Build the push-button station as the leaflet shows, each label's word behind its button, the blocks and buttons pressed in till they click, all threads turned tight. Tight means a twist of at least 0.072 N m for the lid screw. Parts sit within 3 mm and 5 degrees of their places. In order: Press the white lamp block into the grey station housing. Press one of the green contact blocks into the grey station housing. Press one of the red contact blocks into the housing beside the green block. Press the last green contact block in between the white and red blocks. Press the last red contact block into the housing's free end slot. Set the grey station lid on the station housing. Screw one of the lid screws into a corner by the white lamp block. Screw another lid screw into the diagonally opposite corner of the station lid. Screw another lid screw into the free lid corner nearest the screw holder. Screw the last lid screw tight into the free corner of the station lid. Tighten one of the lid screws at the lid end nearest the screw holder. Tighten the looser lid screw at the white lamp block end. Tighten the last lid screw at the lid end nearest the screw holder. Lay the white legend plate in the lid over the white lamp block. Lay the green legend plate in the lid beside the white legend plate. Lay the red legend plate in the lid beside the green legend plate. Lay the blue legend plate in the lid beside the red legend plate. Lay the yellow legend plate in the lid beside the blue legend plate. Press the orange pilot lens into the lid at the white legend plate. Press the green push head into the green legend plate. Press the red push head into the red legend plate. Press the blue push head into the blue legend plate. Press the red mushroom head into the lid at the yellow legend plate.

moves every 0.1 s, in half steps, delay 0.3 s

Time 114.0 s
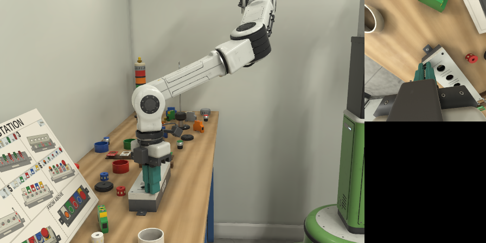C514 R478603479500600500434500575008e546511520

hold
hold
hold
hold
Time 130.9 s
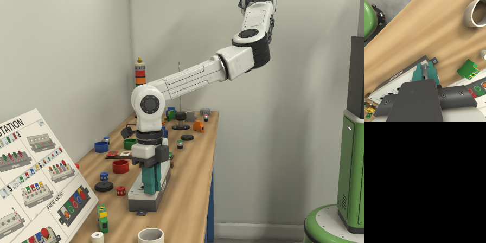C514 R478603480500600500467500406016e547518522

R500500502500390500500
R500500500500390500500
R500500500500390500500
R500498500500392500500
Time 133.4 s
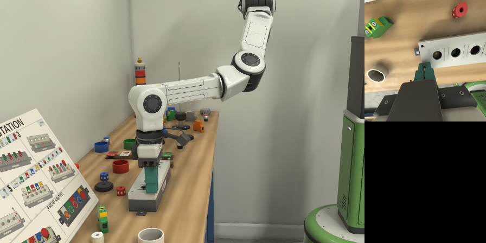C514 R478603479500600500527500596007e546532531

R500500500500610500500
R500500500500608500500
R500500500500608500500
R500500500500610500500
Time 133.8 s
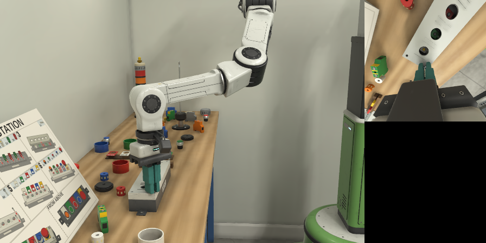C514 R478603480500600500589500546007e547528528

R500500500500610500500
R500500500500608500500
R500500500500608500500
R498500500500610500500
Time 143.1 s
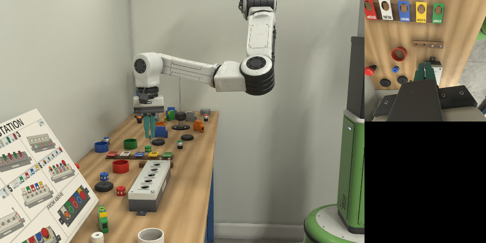C514 R471587550500600500596500527008e555536531

R501520472498472500500
R502522486498490500500
R500516496
R500504498500500500500
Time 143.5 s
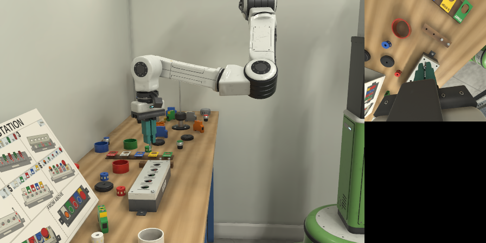C514 R471591541500600500579500562008e557540534

hold
hold
hold
hold
hold
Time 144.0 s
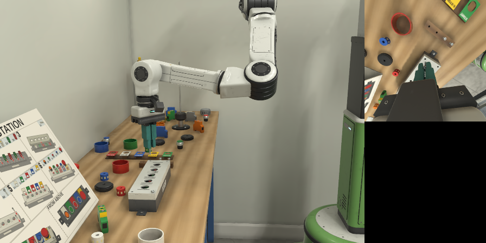C514 R472592541500600500579500562008e557540534

R500516500
R500528500
R500526500
R500518500
R500512500
R500508500
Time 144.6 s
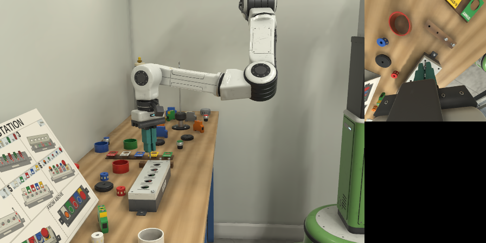C514 R471596541500600500579500562008e557541535

hold
hold
hold
R500508502
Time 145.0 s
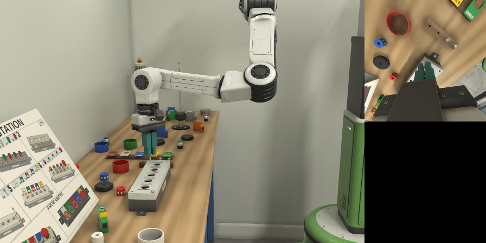C514 R471598541500600500579500562008e557542536

R500518502
R500520500
R500516500
R502510500
R500504500500506500500
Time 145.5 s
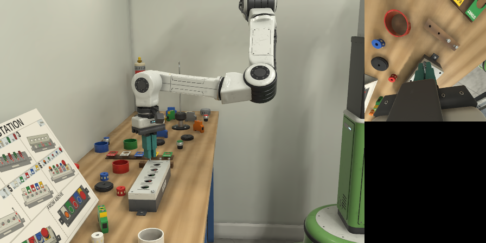C514 R471602541500600500579500562008e557543537

R500502500502544500500
R500502500502584500500
R500502500500604500500
R500502500500608500500
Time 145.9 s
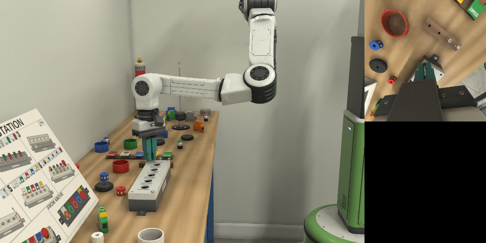C514 R471602541500600500586500551008e557542536

R500502500500608500500
R500502500500608500500
R500502500500608500500
R500502502500608500500
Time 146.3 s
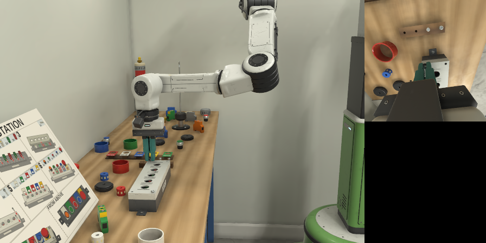C514 R471603541500600500597500475008e555531528

R500502500500608500500
R500502500500608500500
R500502500500608500500
R500502500500608500500e484462488
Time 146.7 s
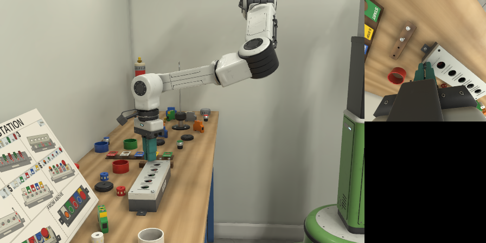C514 R472603541500600500540500408008e552520523

R500502502500608500500
R500500502500608500500
R500500502500608500500
R500500500500608500500
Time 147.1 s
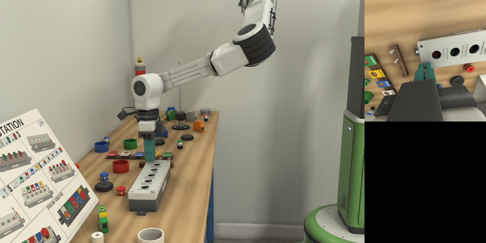C514 R472603541500600500471500404008e548511520

R500500500500608500500e480468496
R500500502500606500500
R500500502500606500500
R500500502500608498500e486482500
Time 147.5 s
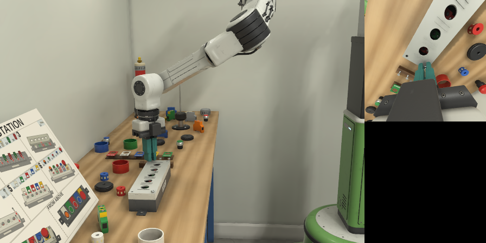C514 R471603541500600500411500455008e543502518

R500500502500608498500e498496500
R500500502500606500500e502504500
R500500502500606500500e500500500
R500500502500608500500e496494500
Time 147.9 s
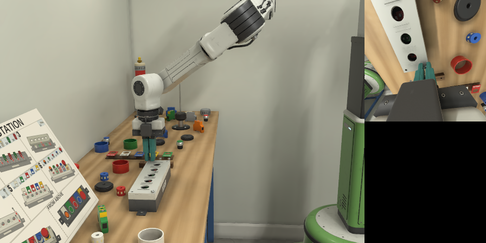C514 R471603541500600500406500533008e541498518

R500500502500608500500e500498500
R500500502500608500500e500500500
R500500500500608500500e502504500
R500500500500600498510e498494500
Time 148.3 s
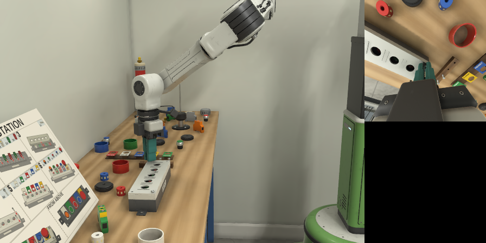C514 R471603541499600500459500591008e540497518

R500500500500570500508e498496500
R500500502500536500500e502504500
R500500502500514500500
hold
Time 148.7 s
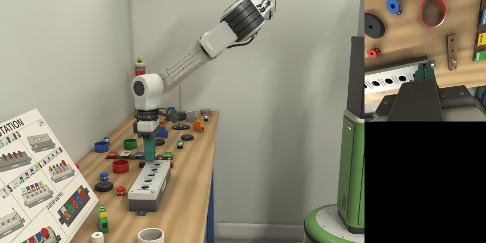C514 R471603541500600500526500597008e540497518

hold
hold
hold
hold
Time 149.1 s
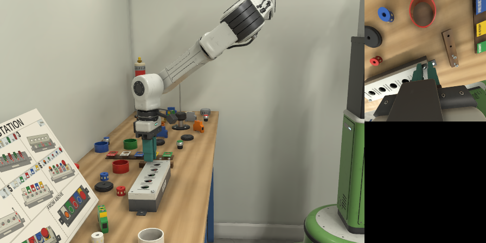C514 R471603541500600500532500595016e540497518

R500500500500456500500
R500500500500412500500e520534502
R502500500500394500500
R500500500500394500500
R500500500500394500500e520540506
R500500500500394500500
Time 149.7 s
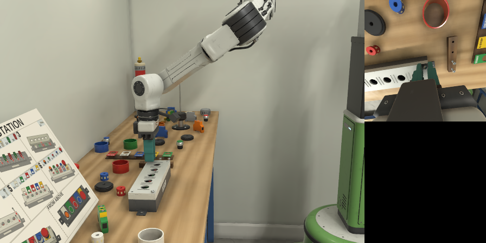C514 R472603541500600500481500598016e544503518

R500498500500394500500
R500498500500394500500e520544512
R500500500500394500500
R500502500500394500500
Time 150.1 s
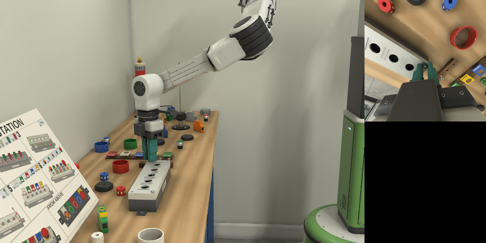C514 R471603541500600500422500563016e548511520

R500500500500394500500e516546518
R500500502500394500500
R500500500500394500500
R500500500500394500500e515548524
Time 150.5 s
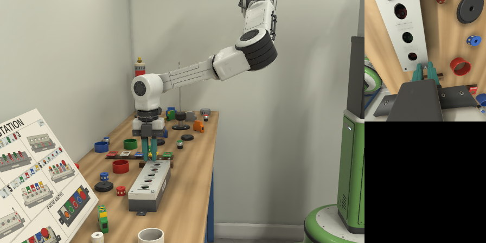C514 R471603541500600500402500478016e552521523

R500498500498394500500
R500498500498394500500
R500500500500394500500e509550534
R502500502500394500500
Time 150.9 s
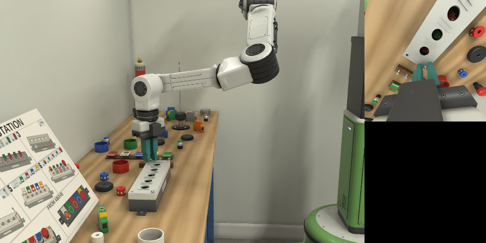C514 R471603541500600500439500421016e555531528

R500500502500394500500
R500500500500394500500
R500500498500394500500e499550546
R500500500498394500500e499536536
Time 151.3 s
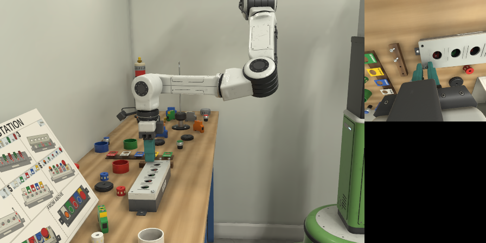C514 R471603541500600500514500401016e557541535

R500500502498394500500e498516518
R500498500500394500500e498506506
R500500500500394500500e498502500
R500500500500394500500e498500498
